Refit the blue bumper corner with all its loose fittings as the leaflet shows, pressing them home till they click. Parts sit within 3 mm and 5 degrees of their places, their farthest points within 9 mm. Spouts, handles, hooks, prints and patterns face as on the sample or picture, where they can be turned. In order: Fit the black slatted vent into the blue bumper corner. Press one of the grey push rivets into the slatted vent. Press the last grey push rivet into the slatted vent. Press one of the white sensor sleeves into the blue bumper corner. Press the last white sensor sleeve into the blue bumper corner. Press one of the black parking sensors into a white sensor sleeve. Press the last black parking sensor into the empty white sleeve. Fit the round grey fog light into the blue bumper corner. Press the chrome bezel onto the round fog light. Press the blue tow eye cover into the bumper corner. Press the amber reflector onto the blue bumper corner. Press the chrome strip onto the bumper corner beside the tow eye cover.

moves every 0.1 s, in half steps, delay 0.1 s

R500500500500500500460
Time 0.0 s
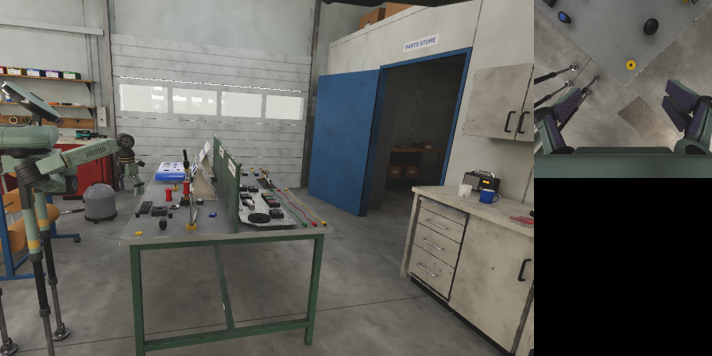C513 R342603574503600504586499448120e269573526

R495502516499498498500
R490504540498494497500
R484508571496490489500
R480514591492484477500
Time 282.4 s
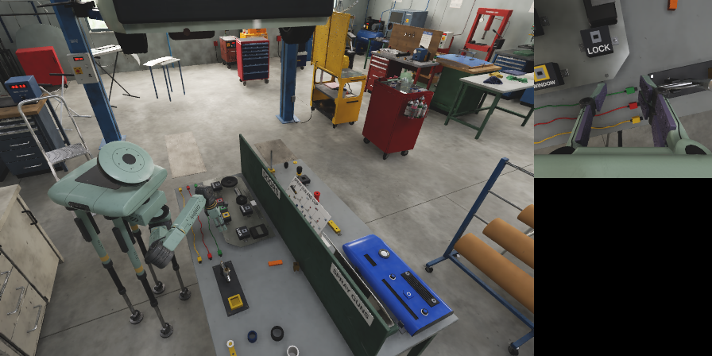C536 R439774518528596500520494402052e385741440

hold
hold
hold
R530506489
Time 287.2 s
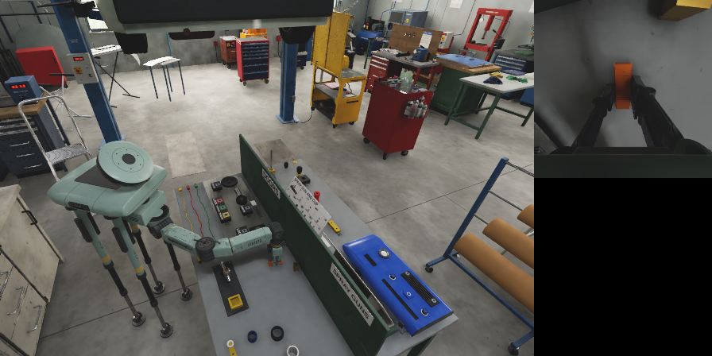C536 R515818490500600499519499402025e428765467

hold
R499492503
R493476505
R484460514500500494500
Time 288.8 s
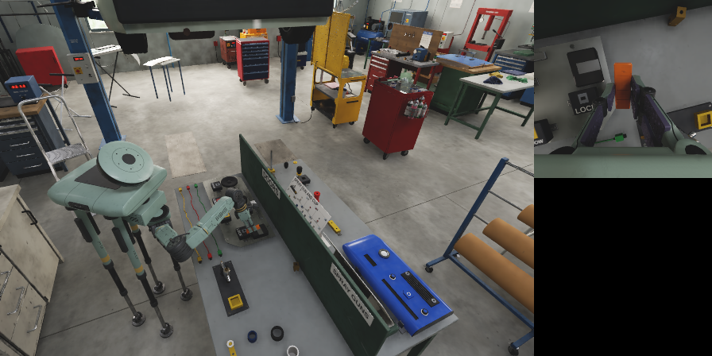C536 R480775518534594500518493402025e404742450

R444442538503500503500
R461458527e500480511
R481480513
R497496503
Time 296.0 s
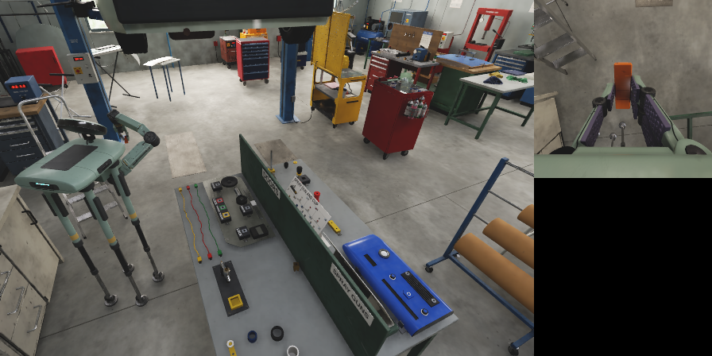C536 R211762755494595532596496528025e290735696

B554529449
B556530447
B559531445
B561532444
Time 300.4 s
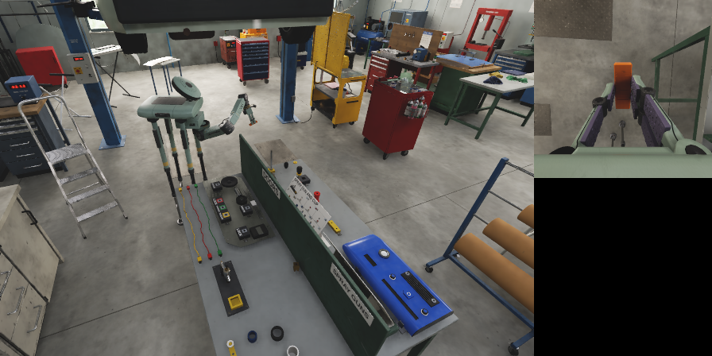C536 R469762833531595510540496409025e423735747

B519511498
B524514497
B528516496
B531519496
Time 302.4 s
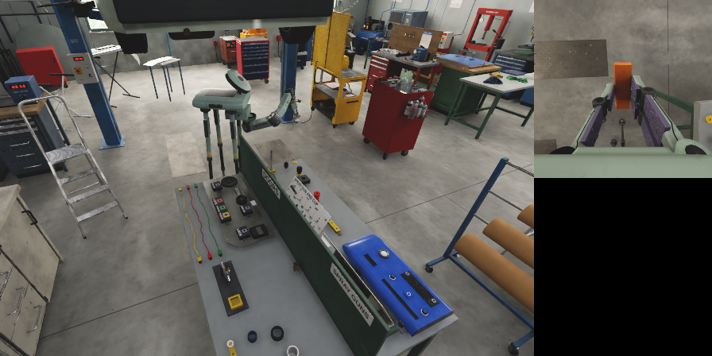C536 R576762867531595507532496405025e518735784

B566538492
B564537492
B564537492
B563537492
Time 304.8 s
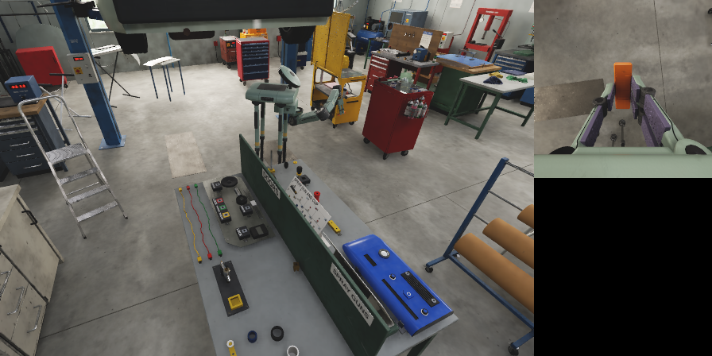C536 R686762891532595504523496403025e625735815

hold
hold
B503501498
B506502495
B510504492
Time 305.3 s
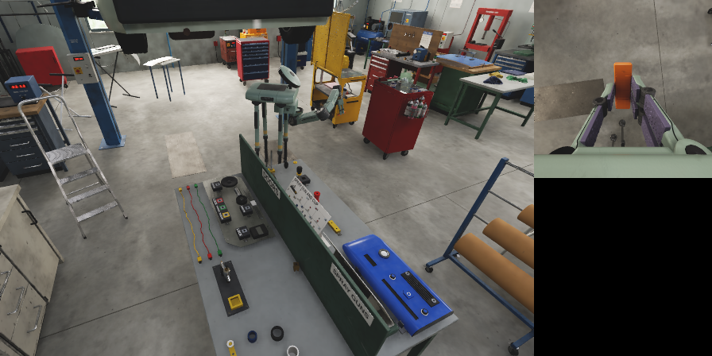C536 R686762891532595504523496403025e625735815

B513505490
B517506487
B520507485
B523509482
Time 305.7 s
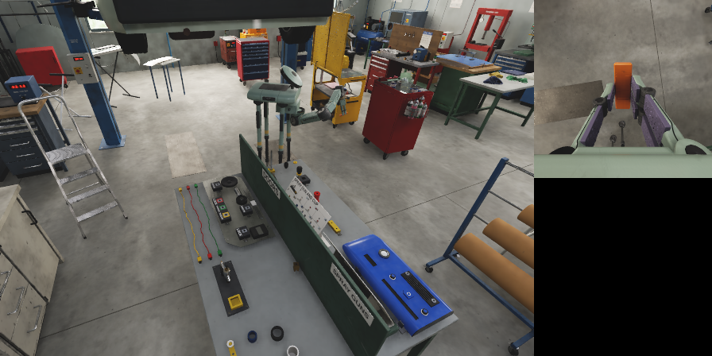C536 R692762887532595503520496402025e629735813

B526510479
B529511477
B532511475
B536512472
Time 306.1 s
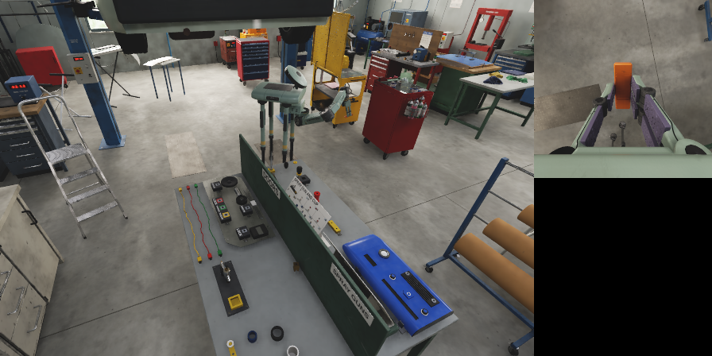C536 R703762878532595501514496401025e635735808

B539514470
B542515468
B545516465
B548516463
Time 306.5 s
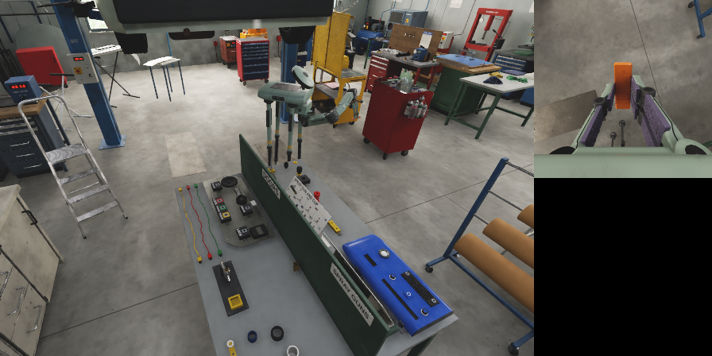C536 R718762864532595498506496400025e645735799

B549517461
B552518459
B556519457
B557520456
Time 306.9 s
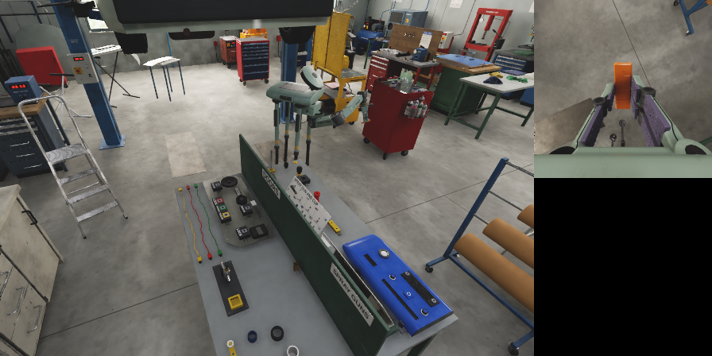C536 R736762842532595495494496400025e655735787

B559520454
B561521452
B564521451
B565521451
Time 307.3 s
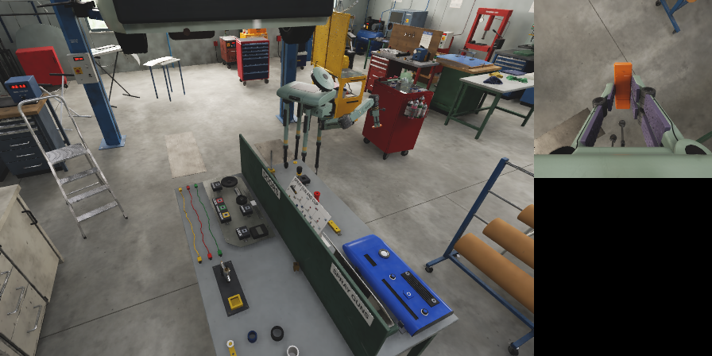C536 R754762815531595490481496402025e667735771

B567522448
B569523446
B569523447
B570523446
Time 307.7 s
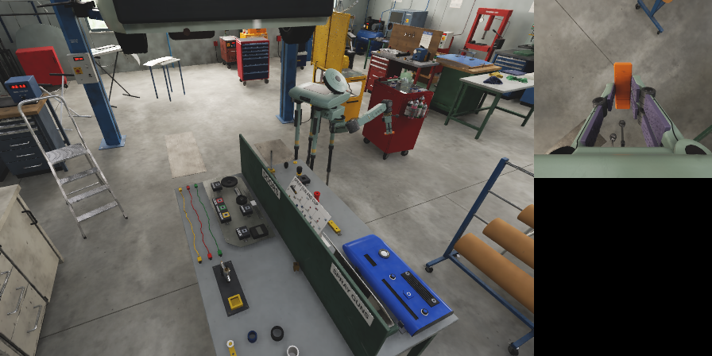C536 R770762782529595486466496406025e677735752

B571523445
B574524443
B574524443
B575525442
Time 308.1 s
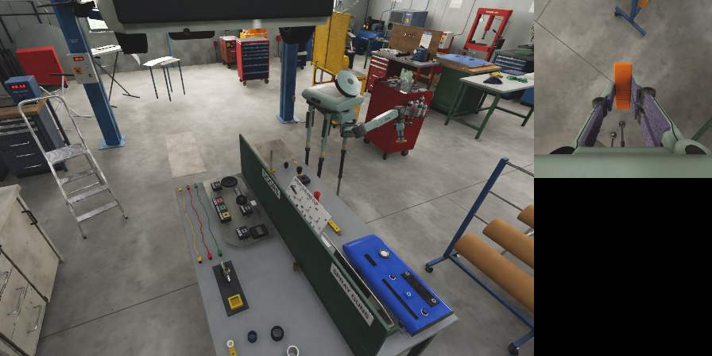C536 R781762744526595482451496413025e684735730

B573524443
B574524443
B574524443
B575525442
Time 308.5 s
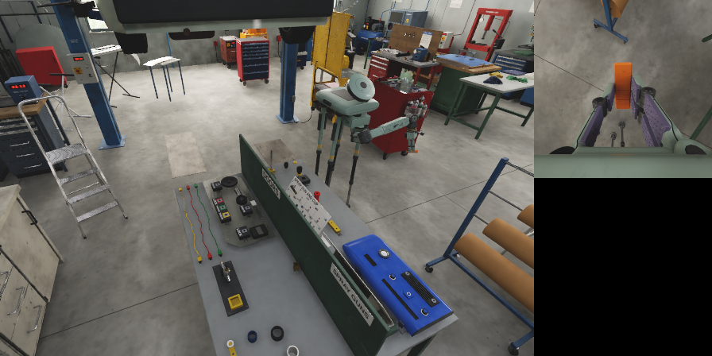C536 R785762704522595477437496422025e687735706

B576525441
B575525442
B574524443
B572523444
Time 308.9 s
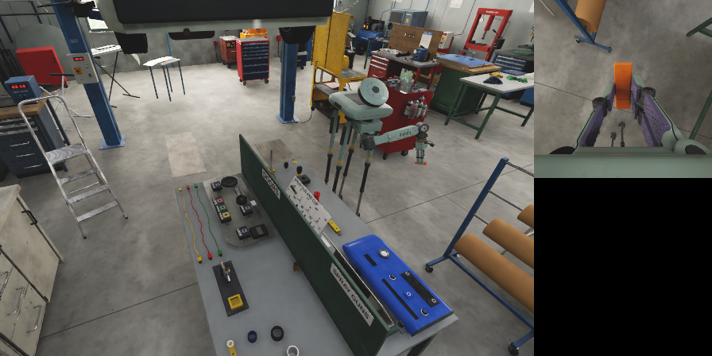C536 R783762662518595474425496434025e687735681

B571523445
B569523447
B570523447
B569523447
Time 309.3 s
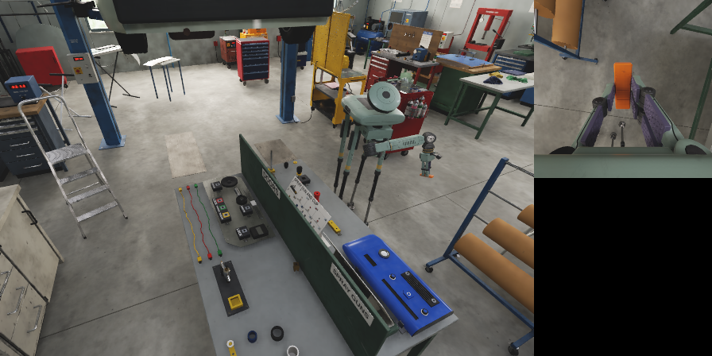C536 R774762624514595471415496447025e683735658

B567522448
B565522450
B562521452
B560520453
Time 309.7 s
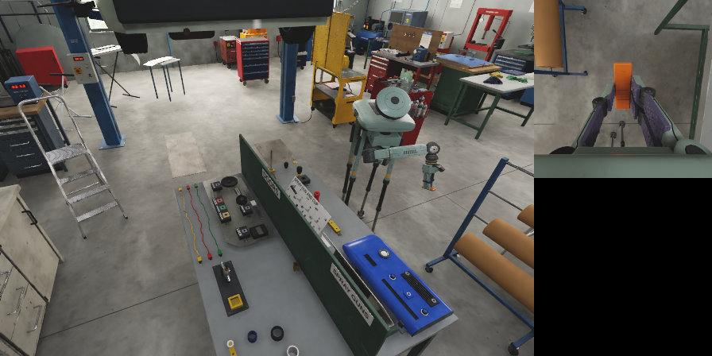C536 R760762590509595470408496461025e675735637

B559520454
B557519456
B555519457
B552518460
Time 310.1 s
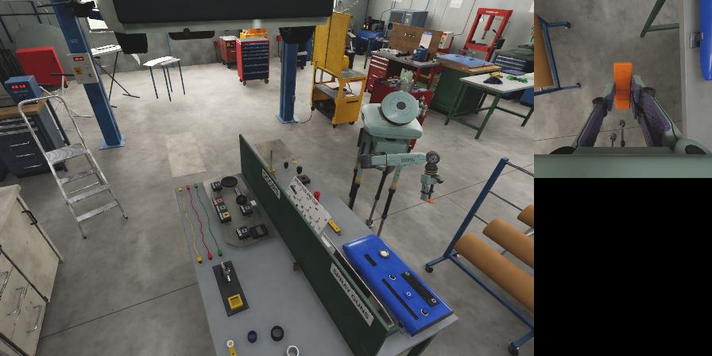C536 R744762562505595468404496474025e666735620

B550518461
B547516463
B544515466
B541514468
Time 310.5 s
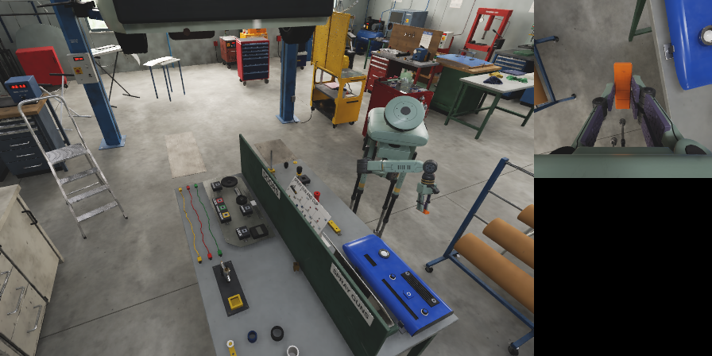C536 R727762539501595468401496485025e656735607

B538514470
B535513473
B532511476
B528510478
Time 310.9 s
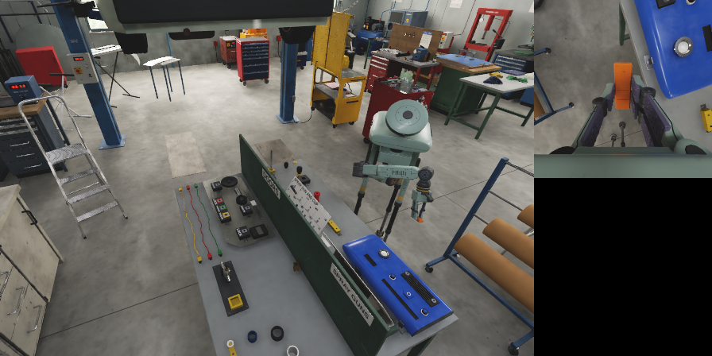C536 R712762524499595468400496494025e648735597

B525509480
B522508483
B519507486
B515506488
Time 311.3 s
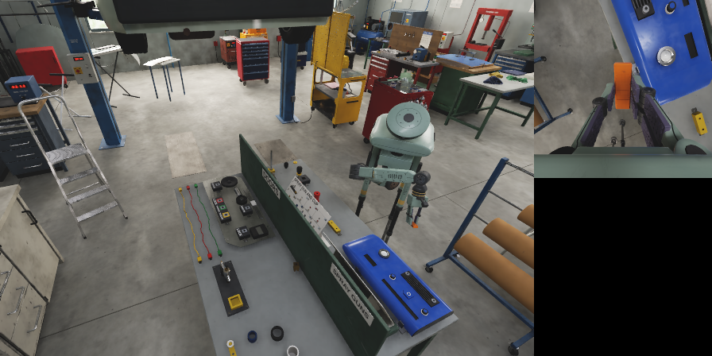C536 R702762514497595468400496500025e641735591

B512505490
B508503493
B505502496
hold
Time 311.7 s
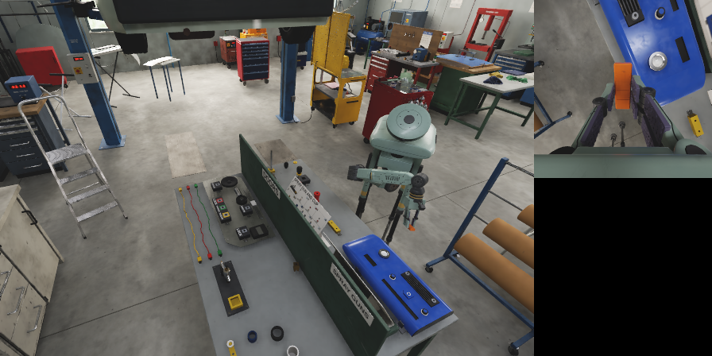C536 R696762509496595468400496503025e638735588

hold
hold
hold
R472508489501498502500
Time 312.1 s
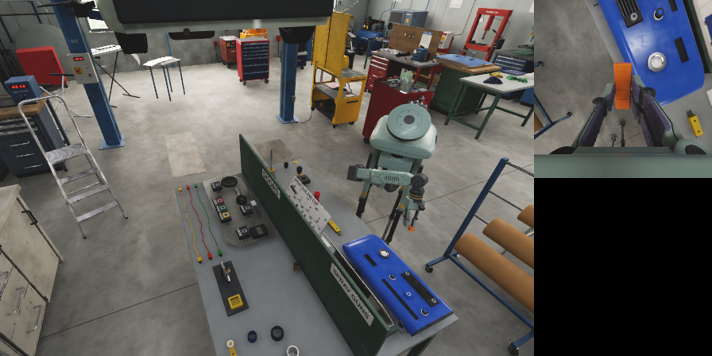C536 R696762509495595468400496503025e638735588

R443518478500494504500
R415528467501490508500
R404532461501486515500
R397536457500482517500
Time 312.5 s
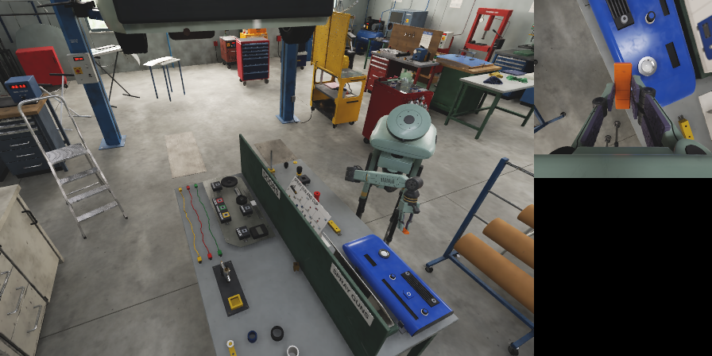C536 R685765505494595469400493499025e636739590

R396540455500480517500
R399546452503478514500
R405552450510478511500
R416556450524478502500
